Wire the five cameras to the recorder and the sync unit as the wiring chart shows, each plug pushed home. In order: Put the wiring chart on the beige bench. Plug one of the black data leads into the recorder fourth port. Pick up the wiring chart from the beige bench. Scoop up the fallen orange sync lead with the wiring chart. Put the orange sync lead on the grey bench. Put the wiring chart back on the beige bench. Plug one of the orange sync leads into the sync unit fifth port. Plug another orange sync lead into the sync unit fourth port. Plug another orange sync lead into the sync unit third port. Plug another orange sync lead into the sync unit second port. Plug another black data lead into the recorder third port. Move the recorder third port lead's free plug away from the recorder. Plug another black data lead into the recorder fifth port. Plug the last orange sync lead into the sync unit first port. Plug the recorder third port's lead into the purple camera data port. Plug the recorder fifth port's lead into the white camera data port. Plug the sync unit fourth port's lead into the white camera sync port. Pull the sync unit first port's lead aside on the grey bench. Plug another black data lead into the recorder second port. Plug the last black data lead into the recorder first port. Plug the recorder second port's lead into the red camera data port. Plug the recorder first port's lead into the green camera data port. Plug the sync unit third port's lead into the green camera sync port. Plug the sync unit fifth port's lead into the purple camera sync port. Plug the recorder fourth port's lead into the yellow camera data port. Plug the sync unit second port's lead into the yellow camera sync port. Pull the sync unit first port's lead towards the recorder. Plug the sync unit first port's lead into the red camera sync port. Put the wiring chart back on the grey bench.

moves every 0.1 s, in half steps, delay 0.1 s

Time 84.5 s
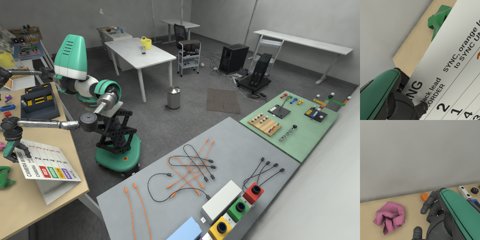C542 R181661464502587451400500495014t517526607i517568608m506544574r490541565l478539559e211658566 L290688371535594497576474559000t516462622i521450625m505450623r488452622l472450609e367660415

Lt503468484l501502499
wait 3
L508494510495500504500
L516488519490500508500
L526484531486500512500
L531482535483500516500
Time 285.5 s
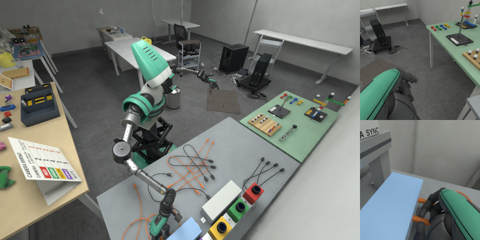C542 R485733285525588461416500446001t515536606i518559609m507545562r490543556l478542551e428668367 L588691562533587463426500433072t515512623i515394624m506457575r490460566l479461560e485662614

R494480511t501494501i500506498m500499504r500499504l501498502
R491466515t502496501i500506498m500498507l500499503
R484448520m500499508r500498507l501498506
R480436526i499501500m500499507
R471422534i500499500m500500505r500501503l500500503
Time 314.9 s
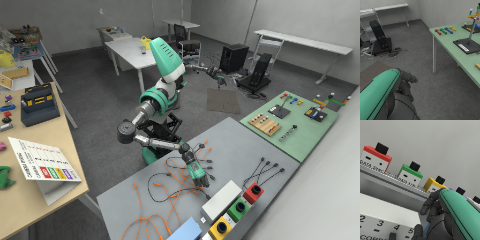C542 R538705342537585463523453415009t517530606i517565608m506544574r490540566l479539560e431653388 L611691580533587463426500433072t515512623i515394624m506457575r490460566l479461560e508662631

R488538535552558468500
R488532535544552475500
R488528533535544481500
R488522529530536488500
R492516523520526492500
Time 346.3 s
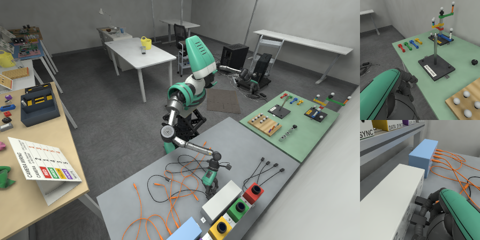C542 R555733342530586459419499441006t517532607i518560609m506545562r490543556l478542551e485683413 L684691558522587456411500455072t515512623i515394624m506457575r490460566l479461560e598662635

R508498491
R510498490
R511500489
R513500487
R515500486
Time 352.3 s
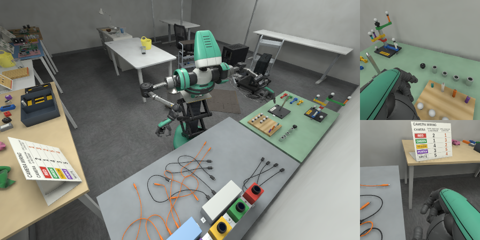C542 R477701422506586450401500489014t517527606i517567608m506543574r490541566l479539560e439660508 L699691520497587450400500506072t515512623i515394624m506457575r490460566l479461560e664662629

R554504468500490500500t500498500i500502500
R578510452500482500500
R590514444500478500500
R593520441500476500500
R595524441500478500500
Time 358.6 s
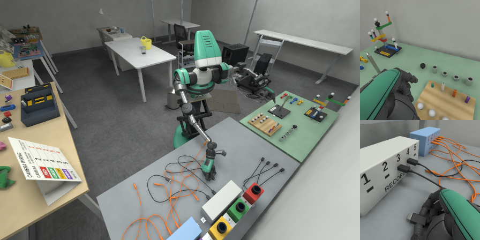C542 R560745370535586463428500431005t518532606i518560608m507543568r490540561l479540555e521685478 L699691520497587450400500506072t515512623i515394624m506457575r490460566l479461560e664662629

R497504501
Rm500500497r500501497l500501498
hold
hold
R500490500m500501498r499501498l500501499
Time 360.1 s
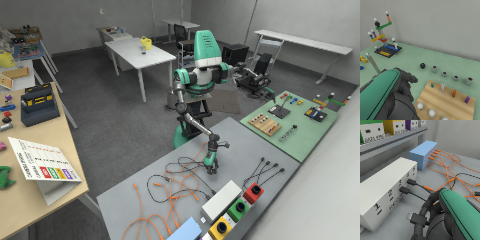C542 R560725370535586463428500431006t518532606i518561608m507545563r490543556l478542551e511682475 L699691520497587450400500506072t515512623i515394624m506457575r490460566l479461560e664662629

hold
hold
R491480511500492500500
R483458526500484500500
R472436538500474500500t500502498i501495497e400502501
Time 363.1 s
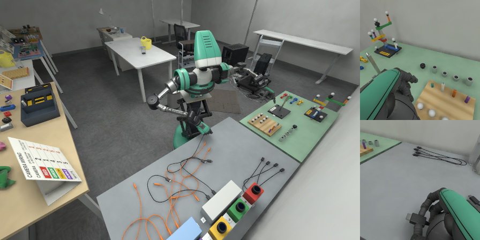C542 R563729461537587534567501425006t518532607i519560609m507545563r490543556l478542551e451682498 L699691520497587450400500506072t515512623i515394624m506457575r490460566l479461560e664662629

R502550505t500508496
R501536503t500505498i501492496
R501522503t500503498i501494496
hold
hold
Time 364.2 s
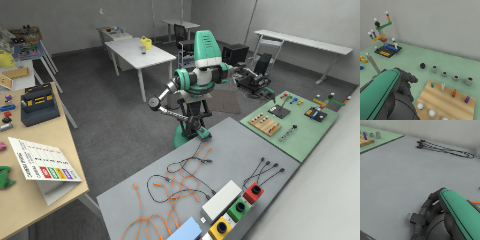C542 R564740462537587534567501426006t518531607i518560608m507545563r490543556l478542551e453688499 L699691520497587450400500506072t515512623i515394624m506457575r490460566l479461560e664662629

R500512500
R500512500
R500512500
R500512500
R499512502
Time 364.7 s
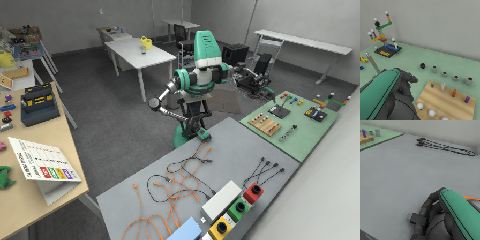C542 R564743462537587534567501426006t518531607i518560608m507545563r490543556l478542551e454689499 L699691520497587450400500506072t515512623i515394624m506457575r490460566l479461560e664662629

R499512502
R500512500
R500512500
R500498500t500504498i501493497
hold
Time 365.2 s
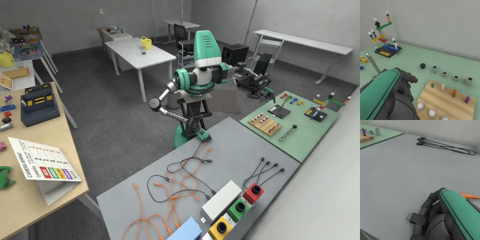C542 R564745462537587534567500426006t519531607i518560607m507545563r490543556l478542551e454690499 L699691520497587450400500506072t515512623i515394624m506457575r490460566l479461560e664662629

hold
hold
Rt499505498
hold
R498500499t500503499i501495498
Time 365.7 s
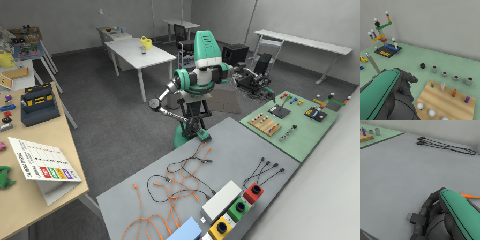C542 R564745462537587534567500426006t518531607i518560608m507545563r490543556l478542551e454690499 L699691520497587450400500506072t515512623i515394624m506457575r490460566l479461560e664662629

Rt500501499i500498499
Rt501499500i500501500
Rt501498500
Rt501497501i500502500
Rt500497500i500503500
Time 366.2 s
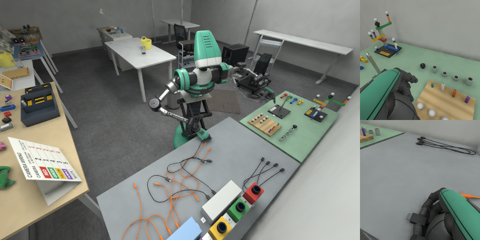C542 R564745462537587534567500426008t519530607i518561608m507545563r490543556l478542551e454690499 L699691520497587450400500506072t515512623i515394624m506457575r490460566l479461560e664662629

Rt499494500i499508500m500499502r500499502l500499501
Rt498493500i498512499m500499506r500497503l500499503
Rt498495500i498511499r500498506l500498503
Rt499498499i499508499m500500506r500500504l501498506
Ri500502500m500500506r500500503l501499504
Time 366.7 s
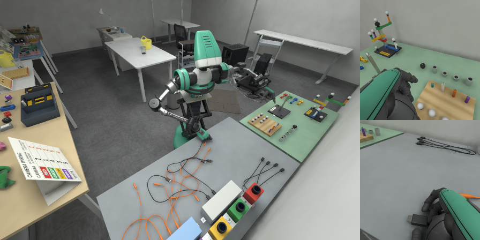C542 R564745462537587534567500426021t517522607i516574607m507544568r490540560l478541554e454690499 L699691520497587450400500506072t515512623i515394624m506457575r490460566l479461560e664662629

Rt499502499r500499505l501499505
Rt500505499i501495500m500500502r500499503l501500502
R500496500t500509498i501492498m500500497r500500499l500500499
R500492500t501510497i501490497l501500497
R500486500t501507498i501493498m500500497r500500497l501500497
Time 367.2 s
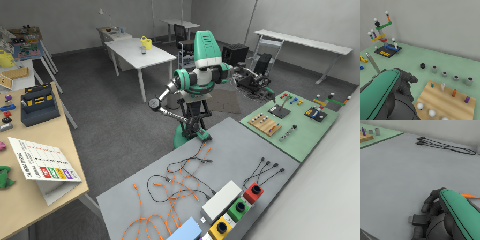C542 R564744462536587534567501426013t517529605i517569606m507544572r490540563l479539557e454690499 L699691520497587450400500506072t515512623i515394624m506457575r490460566l479461560e664662629

R498478499t499492502i499504502m500500504r500500502l500500502
R489468489t499489503r500501503
R482460482498500499500
R484446487r500500502l500500502
R493432495t500499500
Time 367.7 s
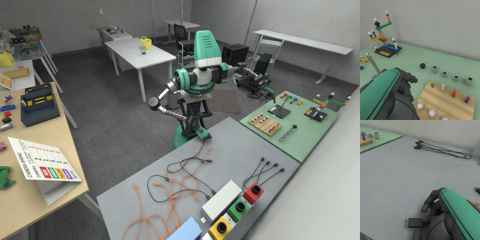C542 R562737460537587533567500426020t517522606i517571607m507544575r490541565l478539559e452686499 L699691520497587450400500506072t515512623i515394624m506457575r490460566l479461560e664662629

R500414500
R500408500
R500410500
R500424500
R500456500
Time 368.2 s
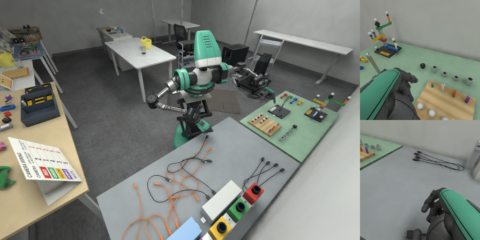C542 R561716460537587533567500426021t517522606i517572607m507544575r490540566l478539560e450680498 L699691520497587450400500506072t515512623i515394624m506457575r490460566l479461560e664662629

R500484500
hold
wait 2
B502497498
B505492494
B508486490
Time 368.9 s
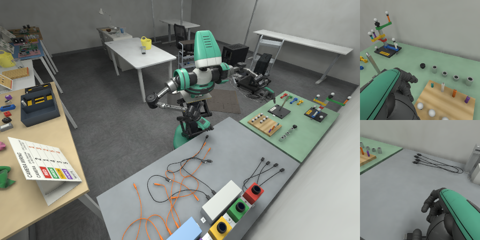C542 R561713460537587533567500426021t517522606i517572607m507544575r490540566l478539560e450679497 L699691520497587450400500506072t515512623i515394624m506457575r490460566l479461560e663662629

B511480487
B515474483
B518469479
B521464475
B524459472
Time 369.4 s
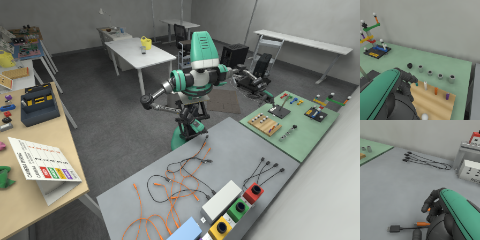C542 R548713450538587531563500423021t517522606i517572607m507544575r490540566l478539560e438679492 L688691503494587450401500511072t515512623i515394624m506457575r490460566l479461560e658662613

B526454468
B528450465
B530446463
B533442461
B534438458
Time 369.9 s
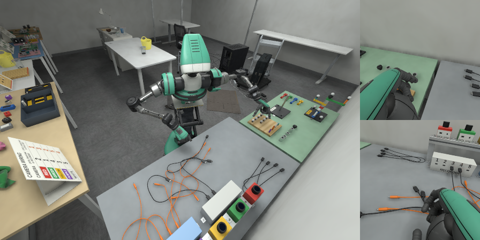C542 R516713430542587527554500416021t517522606i517572607m507544575r490540566l478539560e412678485 L662691467489587451402500522072t515512623i515394624m506457575r490460566l479461560e645662580

B536436456
B537434454
B538432453
B538430453
B538430453
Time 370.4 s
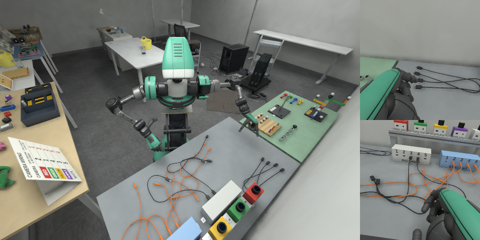C542 R470713409545587520541500409021t517522606i517572607m507544575r490540566l478539560e376678479 L620691423482587454407500537072t515512623i515394624m506457575r490460566l479461560e620662538

B538429452
B538430452
B538431453
B538432454
B537434455
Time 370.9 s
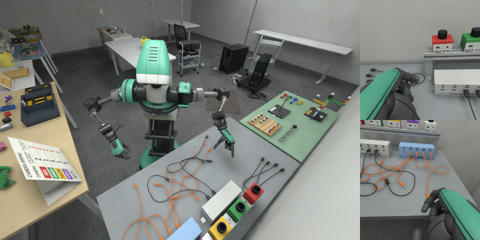C542 R417713394548587512525500403021t517522606i517572607m507544575r490540566l478539560e335678479 L566691383474587458414500551072t515512623i515394624m506457575r490460566l479461560e586662497

B535436456
B533439458
B532442461
B530447463
B528450466
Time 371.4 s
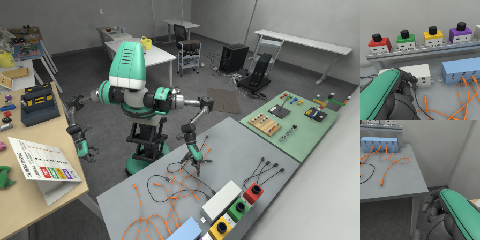C542 R367713389550587505511500401021t517522606i517572607m507544575r490540566l478539560e299678485 L514691356468587462423500564072t515512623i515394624m506457575r490460566l479461560e550662465

B526455469
B524459472
B520465475
B517470479
B514476483
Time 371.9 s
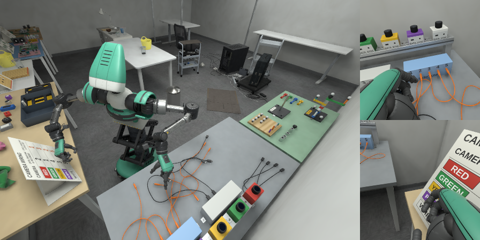C542 R332713389550587500500500400021t517522606i517572607m507544575r490540566l478539560e275678492 L474691341465587465430500571072t515512623i515394624m506457575r490460566l479461560e522662446

B512481487
B508487491
B504493495
hold
hold
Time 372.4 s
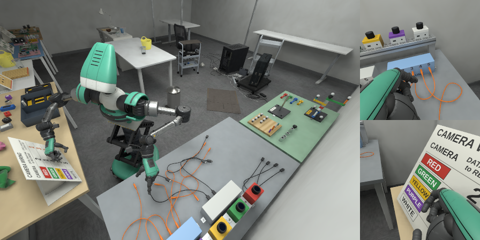C542 R318713391550587498496500400021t517522606i517572607m507544575r490540566l478539560e265679496 L458691336463587467433500574072t515512623i515394624m506457575r490460566l479461560e510662439

hold
hold
hold
hold
hold
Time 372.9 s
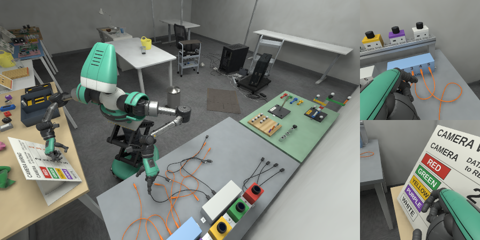C542 R318713391550587498496500400021t517522606i517572607m507544575r490540566l478539560e265679496 L458691337463587467433500574072t515512623i515394624m506457575r490460566l479461560e510662439

R493468505500504500500
R484436509500506500500
R475406513500510500500
R473396513500514500500
R469390515500520500500
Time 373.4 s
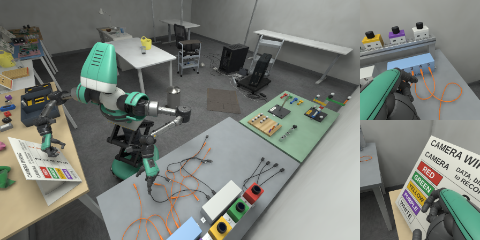C542 R316702392549587496492500400021t517522606i517572607m507544575r490540566l478539560e264674498 L458691337463587467433500574072t515512623i515394624m506457575r490460566l479461560e510662439

R466390518500522500500
R463392520500524500500
R459392521502526499500
R455394523502528499500
R452396524500530500500
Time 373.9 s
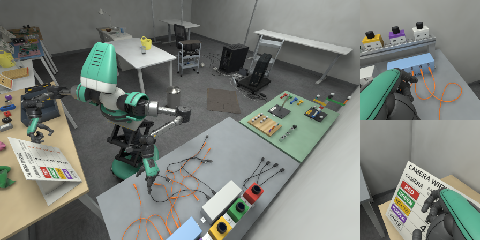C542 R307675397548587486473500404021t517522606i517572607m507544575r490540566l478539560e263664502 L458691337463587467433500574072t515512623i515394624m506457575r490460566l479461560e510662440

R446400527500534500500
R441404531500536500500
R436412533500538500500
R428418536500540500500
R421428539501546502500
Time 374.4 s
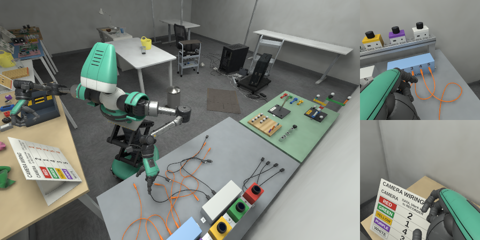C542 R293651403542586472446500416021t517522606i517572607m507544575r490540566l478539560e263659504 L458691337463587467433500574072t515512623i515394624m506457575r490460566l479461560e510662439

R414442544503548501500
R411460546503552501500
R407480547500554500500
R409504547501554502500
R411524546501554502500
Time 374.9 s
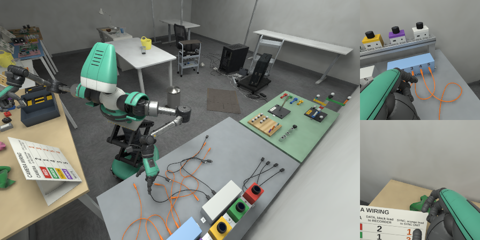C542 R272638414527586458416500446021t517522606i517572607m507544575r490540566l478539560e264655508 L458691337463587467433500574072t515512623i515394624m506457575r490460566l479461560e510662440

R416544544501554502500e532470582
R420560542500552500500
R427574537500544500500
R436582533500534500500
R450576525501520502500
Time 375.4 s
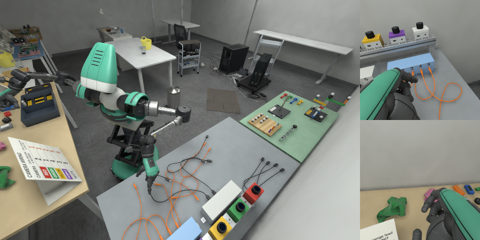C542 R250649424507586450401500487021t517522606i517572607m507544575r490540566l478539560e272647528 L458691337463587467433500574072t515512623i515394624m506457575r490460566l479461560e510662440

R465562519
R480536510
hold
hold
hold
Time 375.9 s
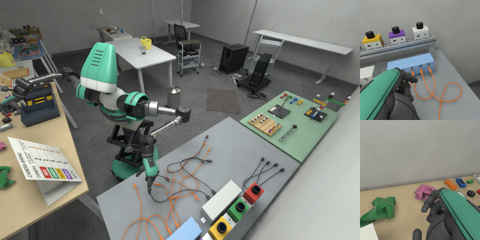C542 R242662428502586450400500495021t517522606i517572607m507544575r490540566l478539560e278643535 L458691337463587467433500574072t515512623i515394624m506457575r490460566l479461560e510662439

hold
L502498495497502497500
L508494488492506492500
L512488478486510486500
L517484469479512481500
L521480463474516474500
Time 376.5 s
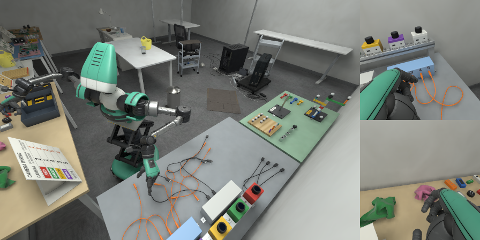C542 R242662428502587450400499495021t517522606i517572607m507544575r490540566l478539560e278643535 L460690334466587464436507577072t515512623i515394624m506457575r490460566l479461560e510662440

L526474459471522467500e500486504
L527468456467528457500e500482506
L523468456463532448500e500482506
L519466457462538440500e500486504
L512470462462544429500e500484504
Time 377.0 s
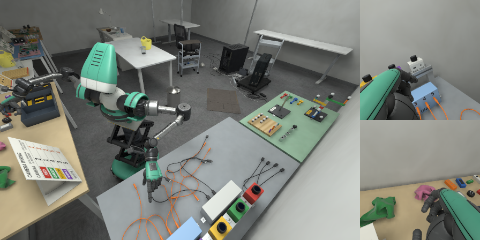C542 R242662428502587450400499495021t517522606i517572607m507544575r490540566l478539560e278644535 L467683323484583447461544581072t515512623i515394624m506457575r490460566l479461560e510659441

L509474470464548420500e501480508
L500490480467554410500e500480506
L494504490470558402500e500480506
L489524500476564395500e500478504
L490548513482568390500e498480501
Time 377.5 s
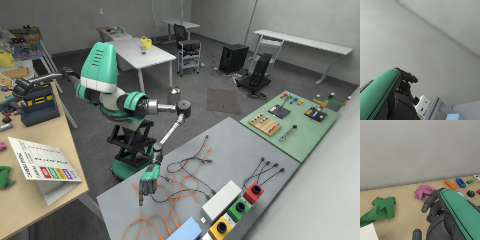C542 R242662428502587450400499495021t517522606i517572607m507544575r490540566l478539560e278643535 L469677315511565425537567564072t515512623i515394624m506457575r490460566l479461560e511654442

L497572523490572387500e498476501
L511594537495574385500e497478497
L530612550505576383500e496474495
L552620563515578385500e496474495
L579622575525576388500e494474492
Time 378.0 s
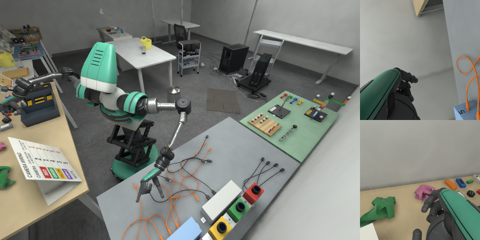C542 R242662428502587450400500495021t517522606i517572607m507544575r490540566l478539560e278643535 L469695321514544411599495513072t515512623i515394624m506457575r490460566l479461560e510648442

L606616583533574391500e494476492
L627600590539572397500e494474492
L643580592548566402500e493474488
L652556595554558410500e493476488
L655530591557550418500e493480488
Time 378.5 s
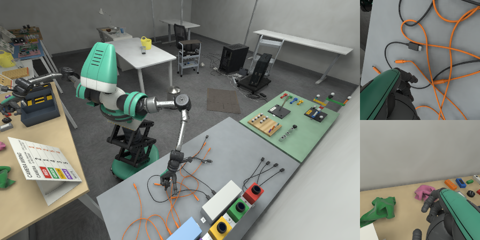C542 R242662428502587450400499495021t517522606i517572607m507544575r490540566l478539560e278643535 L495723342505560420545427449072t515512623i515394624m506457575r490460566l479461560e509642441

L659510605561540427500e493476494
L666498639567522437500e490464502
L663482666569508447500e487454510
L643462666567500457500e485454511
L614450643557496465500e485460506
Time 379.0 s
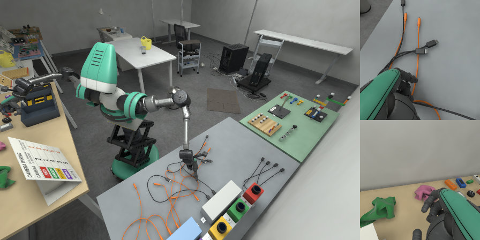C542 R242662428502587450400499495021t517522606i517572607m507544575r490540566l478539560e278643535 L536727374528585456486458410072t515512623i515394624m506457575r490460566l479461560e506634442

L585448614547494472500e486468504
L560454586536496478500
L539466557525496487500
L521480530514496492500
L506494510
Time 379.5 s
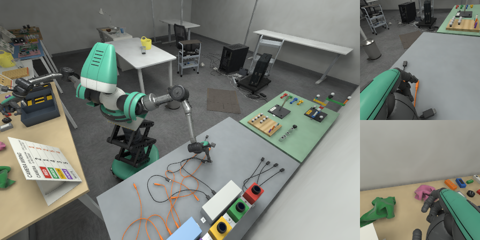C542 R242662428502587450400499495021t517522606i517572607m507544575r490540566l478539560e278644535 L557716401548587489482497402072t515512623i515394624m506457575r490460566l479461560e503625443

hold
hold
hold
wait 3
L497500499
hold
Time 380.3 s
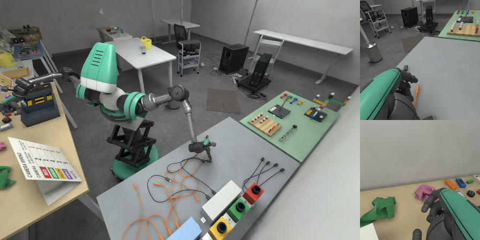C542 R242662428502587450400499495021t517522606i517572607m507544575r490540566l478539560e278644535 L558716403550586492483500401072t515512623i515394624m506457575r490460566l479461560e503625443

hold
hold
L501506502t500491501i500504501
L501514502t500485502i500510502
L500520500t500485499i500511501
L500522500t500488494i500513498
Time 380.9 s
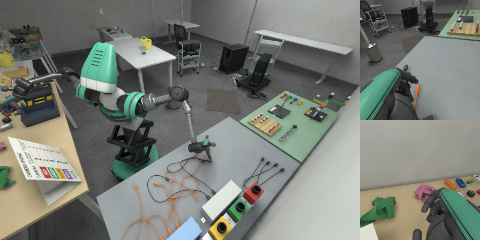C542 R242662428502587450400499495021t517522606i517572607m507544575r490540566l478539560e278644535 L557717403550586492483500401061t516504624i515399625m506457575r490460566l479461560e503626442

L500524500t500489487i500512492
L500526500t500489484i500513485
L500528500t501490488i501511485
L500530500t501488493i501510490
L500530500501502502500i502509496
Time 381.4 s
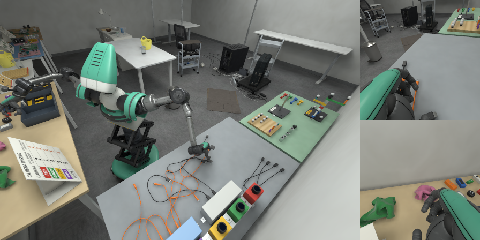C542 R242662428502587450400499495021t517522606i517572607m507544575r490540566l478539560e278644535 L557723403550586492483500401031t516485609i515421612m506457575r490460566l479461560e504629439

L498530501t500495498i501506497m500500498l500500499
L499526503t500502500i500502500m500500499l501500500
L500524500t500501500i500501500
L502522499t500500501i500501501
L500522500t500498500i500501500
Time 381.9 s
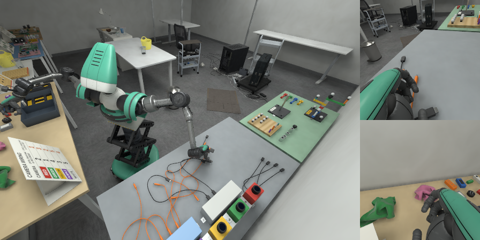C542 R242662428502587450400499495021t517522606i517572607m507544575r490540566l478539560e278644535 L557730403549587492483500402020t517478606i517429607m506457574r490460566l479461560e505632436

L500520500t500492498i501508498m500500499r500499499l500500498
L500516500t500499500i500501500m500500501r500500501l499500500
L500516500t501495499i501505499m500500499r500500499l500500499
L500514500t500503501i499496501m500499501r500500501l500500501
L500514500
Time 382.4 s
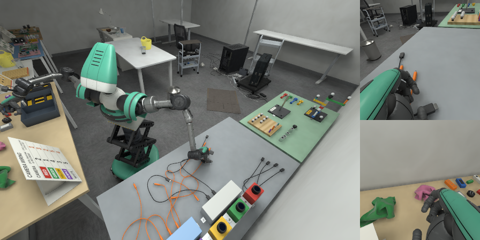C542 R242662428502587450400499495021t517522606i517572607m507544575r490540566l478539560e278644535 L557735403549587492483500402014t517474606i517433607m506457574r490460566l478461559e506635434

L500512500
Lt500501500
hold
hold
L500500500
L502504499
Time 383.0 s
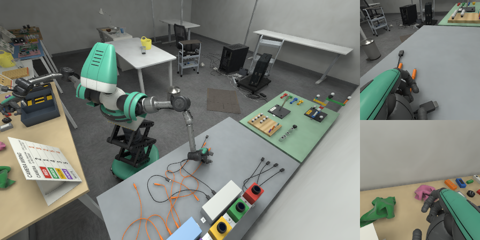C542 R242662428502587450400499495021t517522606i517572607m507544575r490540566l478539560e278644535 L557738403549587492483500401017t517476606i517430607m506456574r490460566l479461560e506637433

L503508497499498498500
L505510496
L507510495499498498500
L507510495500498500500
L505510496
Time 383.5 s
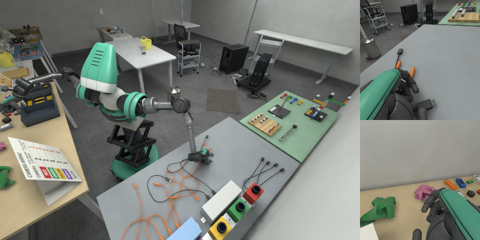C542 R242662428502587450400499495021t517522606i517572607m507544575r490540566l478539560e278644535 L559740402550586492484500401017t517476606i517430607m506456574r490460566l479461560e506639432

L506508498500498500500
L504510498
L503512497
L502512499
L500512500
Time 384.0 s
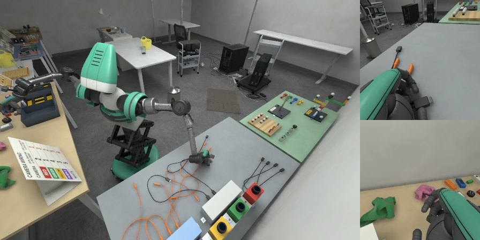C542 R242662428502587450400499495021t517522606i517572607m507544575r490540566l478539560e278644535 L560743401550586493485500401017t517476606i517430607m506456574r490460566l479461560e506641430

L500512500
L500498500
hold
hold
hold
